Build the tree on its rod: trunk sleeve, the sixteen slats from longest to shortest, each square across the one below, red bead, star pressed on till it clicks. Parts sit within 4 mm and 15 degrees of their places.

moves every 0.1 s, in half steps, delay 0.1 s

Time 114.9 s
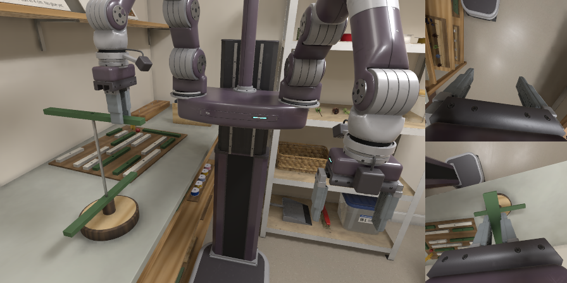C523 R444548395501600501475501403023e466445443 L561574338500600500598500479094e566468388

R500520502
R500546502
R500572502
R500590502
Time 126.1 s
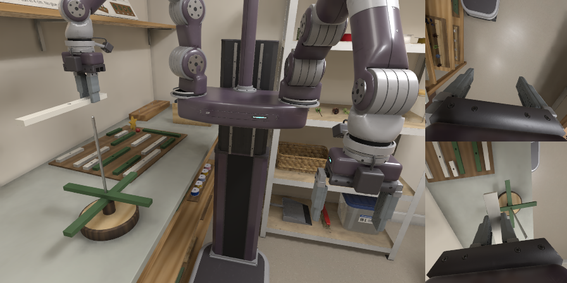C523 R413543422500600502597500475023e459446456 L561574338500600500598500479094e566468388

R506490457e494506480
R504494472e495504484
R503496484
R501498494
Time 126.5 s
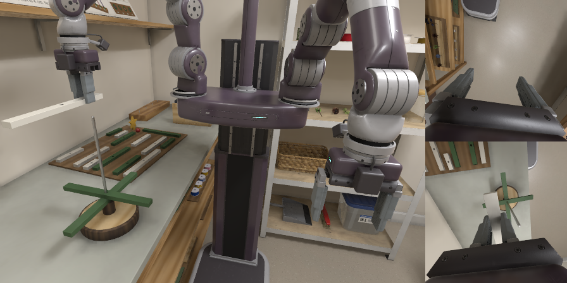C523 R414541414500600501597500475023e458447452 L561574338500600500598500479094e566467388

hold
hold
R502498502
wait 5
R500498504
hold
hold
hold
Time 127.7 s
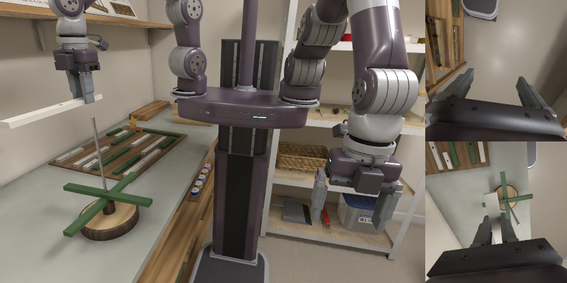C523 R414542413500600501597500475023e458447451 L561574338500600500598500479094e566467388

R515502509
R531504513
R548504520
R556504523
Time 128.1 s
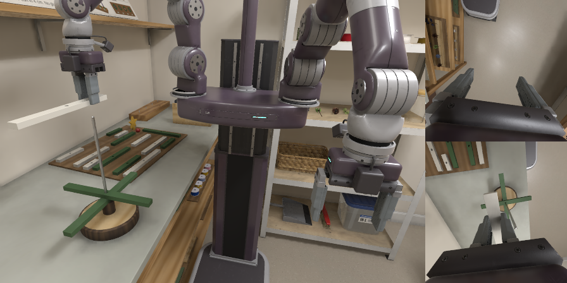C523 R418542415500600501597500475023e460446453 L561574338500600500598500479094e566467388

R556506521
R548508518e521488512 Le500504498
R529510512
R513510507
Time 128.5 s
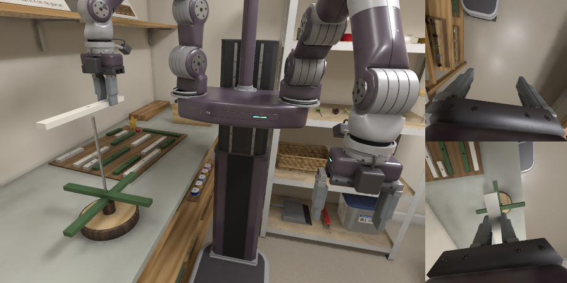C523 R429544419500600501597501475023e467444457 L561574338500600500598500479094e566468388

hold
hold
hold
R502504502
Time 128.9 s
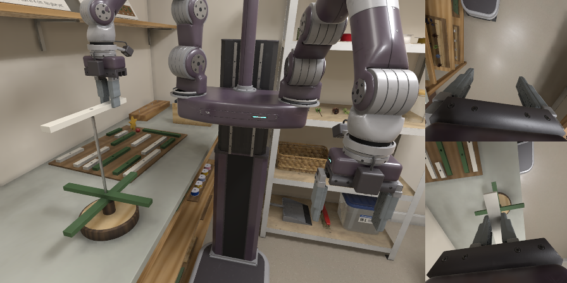C523 R429545419500600501597500475023e467444457 L561574338500600500598500479094e566468388

R502510502
R500514502
R500512500
hold
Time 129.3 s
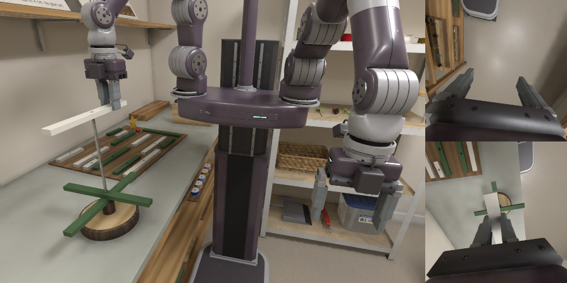C523 R429548419500600501597500475023e466444456 L561574338500600500598500479094e566468388

hold
hold
R500518504
R500542502
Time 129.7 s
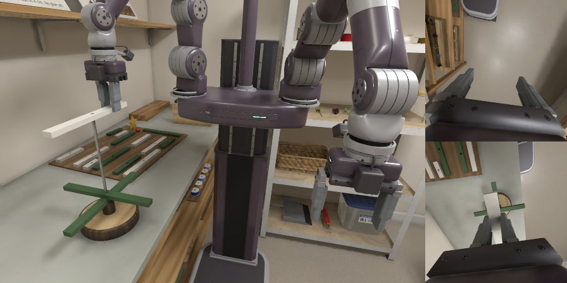C523 R429549419500600501597500475023e465444456 L561574338500600500598500479094e566468388

R500568502
R500586502
R500596502
R500598502
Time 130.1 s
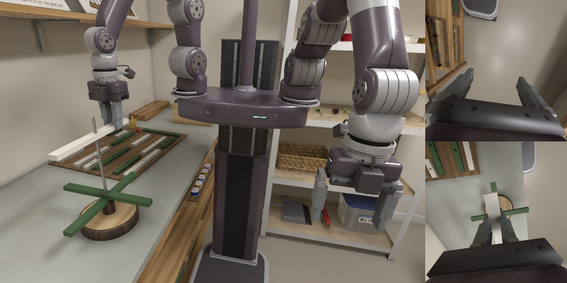C523 R429564419501600501597500475023e459449449 L561574338500600500598500479094e566468388

R500596502
R500598504
R500598504
R500596502
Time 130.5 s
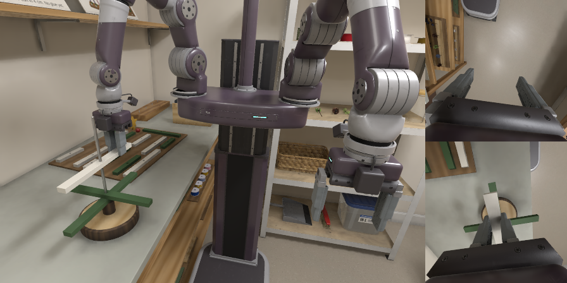C523 R429585419501600501597499475023e448460438 L561574338500600500598500479094e566467388

R500586502
R500576502
R500552502
R500526504498500500515
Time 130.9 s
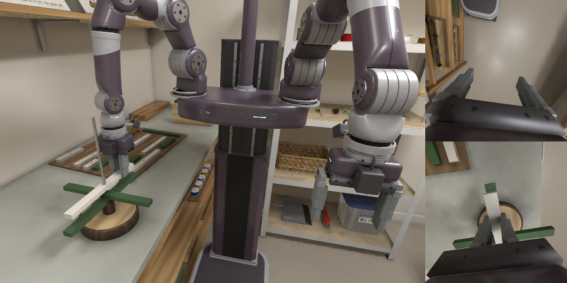C523 R429602419501600501597500475023e439475429 L561574338500600500598500479094e566467388

R500508504
hold
hold
R502496502
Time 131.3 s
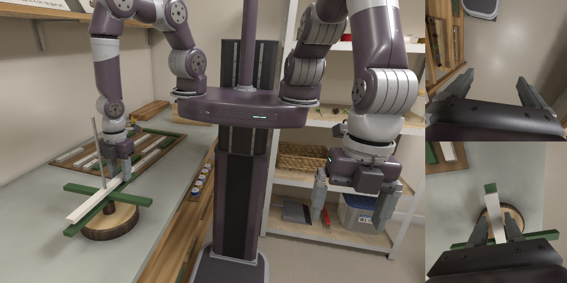C523 R429604420501600500597499475038e437478428 L561574338500600500598500479094e566467388

R505478510
R504458522
R498442548
R488442573
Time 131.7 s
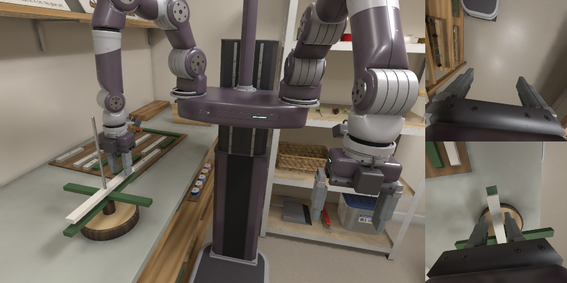C523 R429599422501600500597500475038e439474431 L561574338500600500598500479094e566467388

R472470593502502500500
R459506604502504500500
R453528608
R451534607
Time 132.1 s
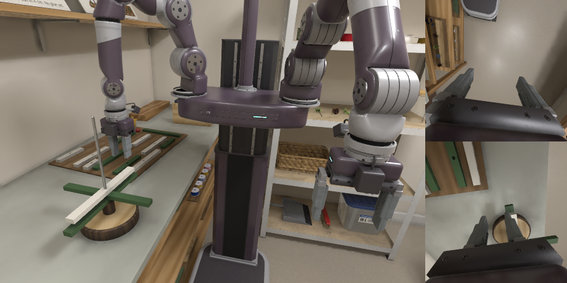C523 R423595441501600500596499474038e435468445 L562574338500600500598500479094e566468388

R459534610500502500500
R471534613500504500500
R490532613
R504532614502504502500
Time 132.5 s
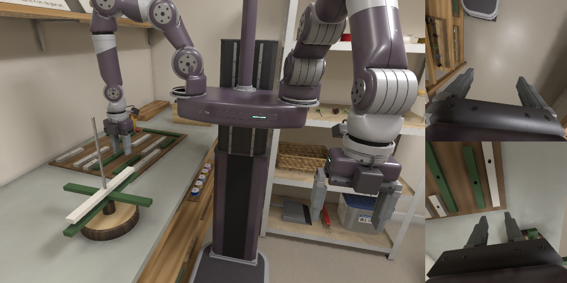C523 R416603463502600499596498472038e421475462 L561574338500600500598500479094e566468388

R520532613
R531532610
R541530603502502502500
R546528596
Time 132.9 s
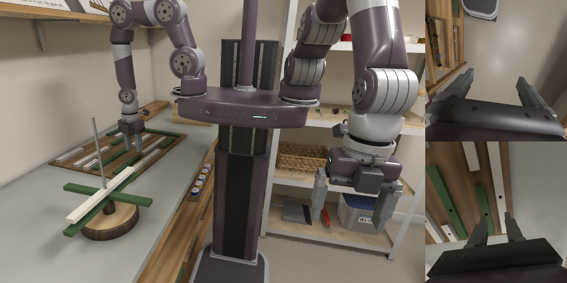C523 R421611485501600499596499471038e426483482 L561574338500600500598500479094e566468388

R545526584504502500500
R540522571
R531516556504502500500
R524512542
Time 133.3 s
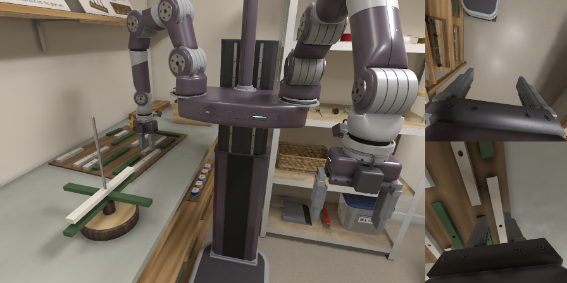C523 R430616501500600499595499470038e435489496 L561573338500600500598500479094e566468388

R516508529
R510504519
R505500510
hold
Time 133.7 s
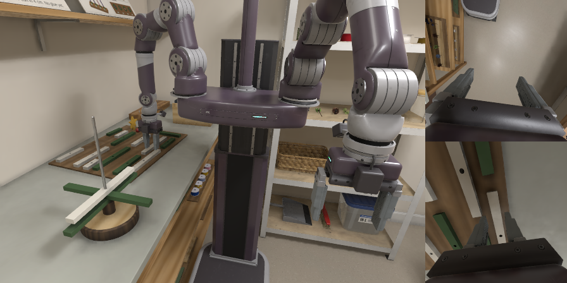C523 R433618506500600500595500469038e439491501 L561574338500600500598500479094e566468388

hold
hold
hold
R500514502
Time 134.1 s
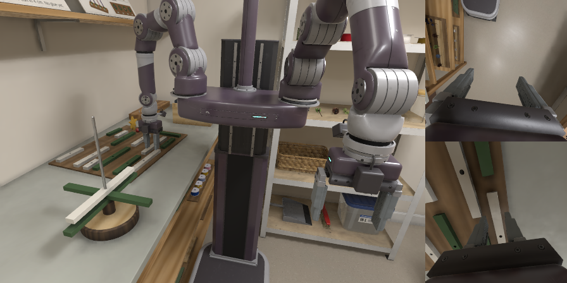C523 R433618506500600500595500469038e440491500 L561574338500600500598500479094e566468388

R500530502
R502540500
R502540502
R502530502500500500500
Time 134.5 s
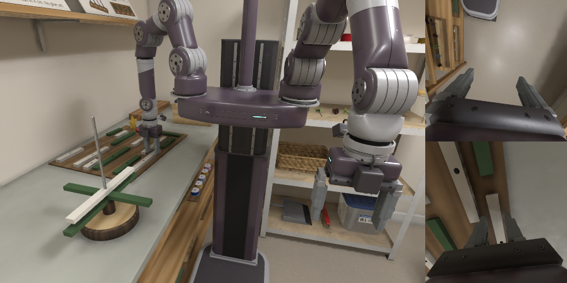C523 R433625506501600500595499469038e439497501 L561574338500600500598500479094e566468388

R500516502
R500506500
hold
hold
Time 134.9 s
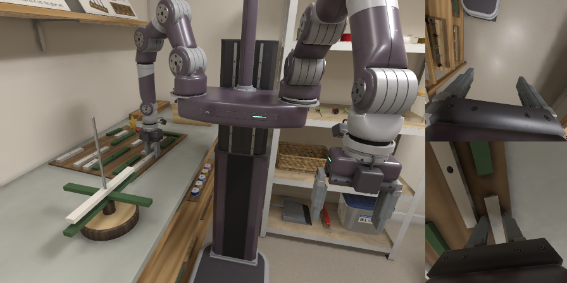C523 R433628506501600500595499469038e439501501 L561574338500600500598500479094e566468388

R502498500500500500462
hold
hold
hold
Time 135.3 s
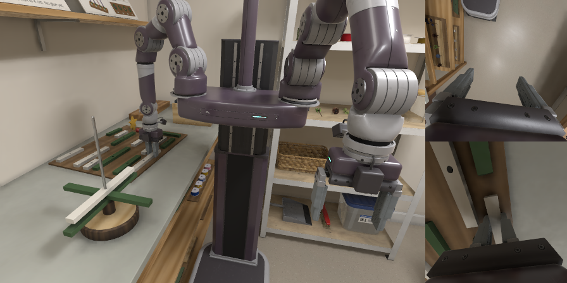C523 R433628506501600500595499469023e439501501 L561574338500600500598500479094e566468388

R500496502
R500478502
R500458498500502500500
R487434485500508500500
R471420466498516500500
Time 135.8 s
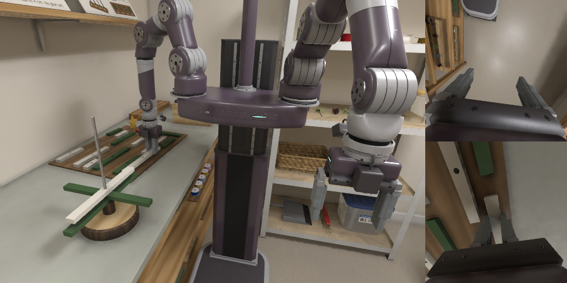C523 R432622506501600500595500468023e440497500 L561573338500600499598500479094e566468388

R455424448498524500500
R444436435498530500500
R438442429498532500500
R438442429496534500500
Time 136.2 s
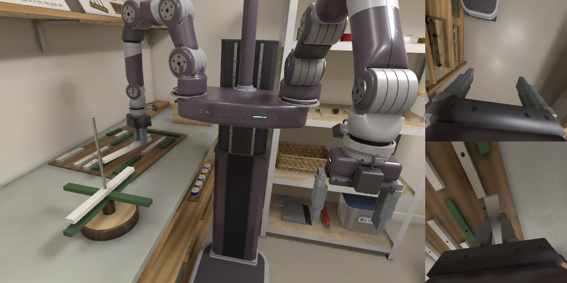C523 R422607495501600501587500451023e433482491 L561574338500600500598500479094e566468388

R440444429496534500500e424442454 Le500502500
R442444429498534500500e449448444 Le500504500
R446444426498536500500
R451440422498538500500
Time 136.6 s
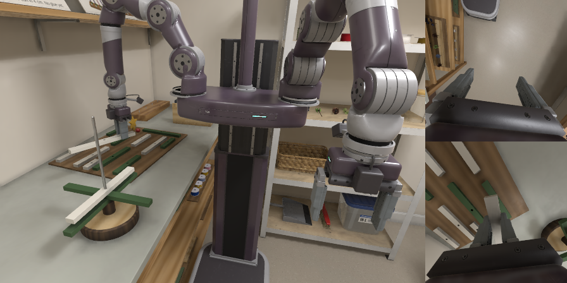C523 R408594481501600501573500431023e422469480 L561574338500600500598500479094e566468388

R461436421498536500500
R473430422498538500500
R489430423496538500500
R508432425496538500500
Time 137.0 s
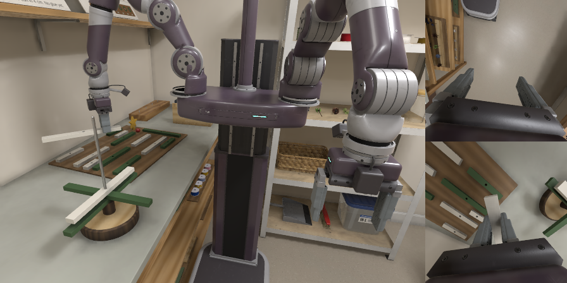C523 R401581465500600501551501414023e427460467 L561574338500600500598500479094e566468388

R526430426498538500500
R544430428498538498500
R558434431498538498500
R566436432498536498500
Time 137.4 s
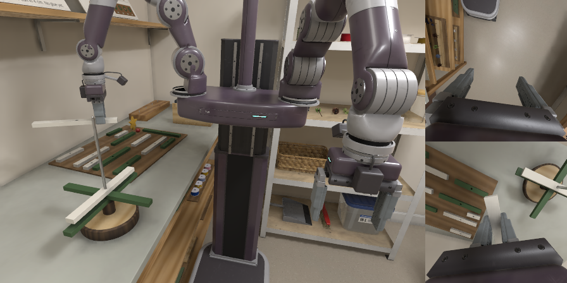C523 R407567450500600501527501404023e440451460 L561574338500600500598500479094e566468388

R571438434498534498500
R573438436498534498500
R573440434498534498500
R570440432498534498500
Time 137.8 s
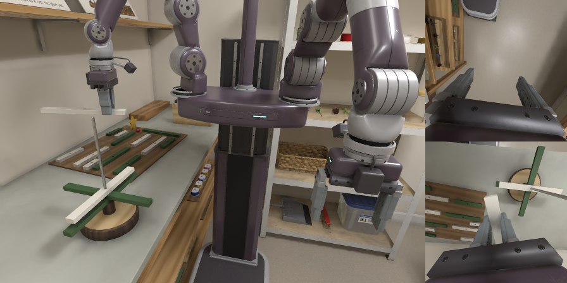C523 R421555436499600501502501400023e457443457 L561574338500600500598500479094e566468388

R564448432498530496500
R556454431498526496500
R545466436498520498500
R533474441498514498500
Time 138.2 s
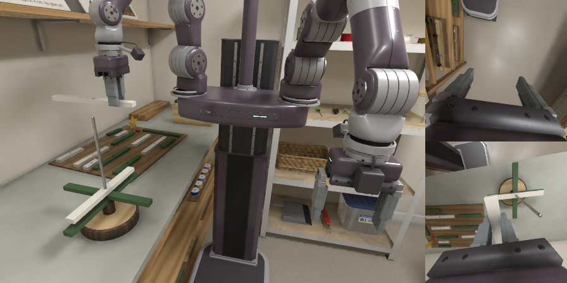C523 R433544422500600501481501402023e468440459 L561574338500600500598500479094e566468388

R522484452498508498500
R513490463498504498500
R506496475
R503498484498502500500
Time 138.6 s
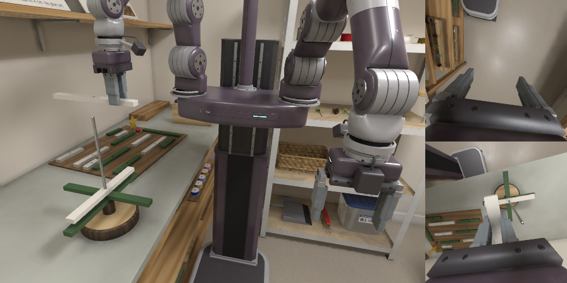C523 R437542412500600501476501403023e469440456 L561574338500600500598500479094e566468388

hold
hold
hold
hold
hold
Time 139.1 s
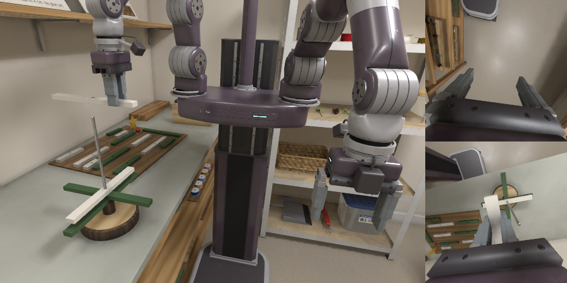C523 R437542411500600500475500403023e469441455 L561574338500600500598500479094e566468388

R505500488
R512502473
R516504456
R519506446
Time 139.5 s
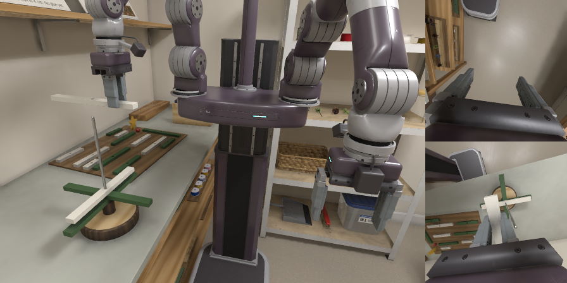C523 R439542407500600501475501403023e468441453 L561574338500600500598500479094e566468388

R518508446
R516508456
R510508475
R505508490
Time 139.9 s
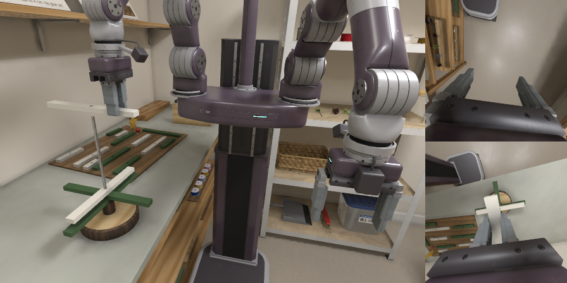C523 R442544397500600501475501403023e467443446 L561574338500600500598500479094e566468388

hold
R500500502
hold
hold
R500506502
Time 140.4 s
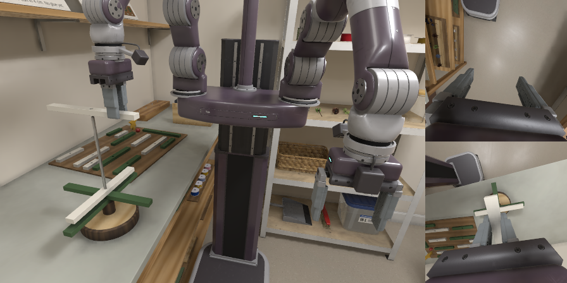C523 R442545396500600500475500403023e466444444 L561574338500600500598500479094e566468388

R500512502
R500514502
R500510502
hold
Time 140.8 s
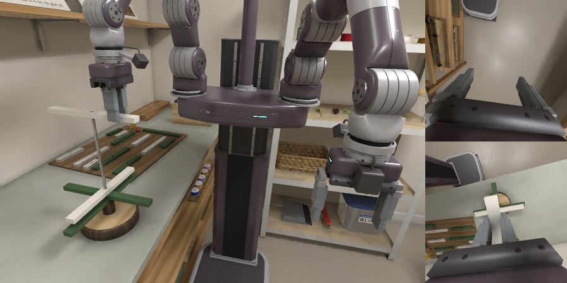C523 R442548396500600500475500403023e466444443 L561574338500600500598500479094e566468388

hold
hold
R500518502
R500540502
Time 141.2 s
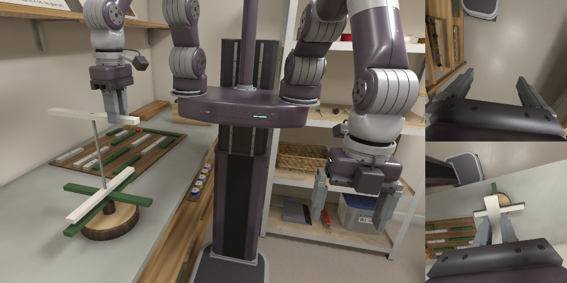C523 R442548396500600500475500403023e465445443 L561574338500600500598500479094e566468388

R500564502
R500580502
R500590502
R500592504
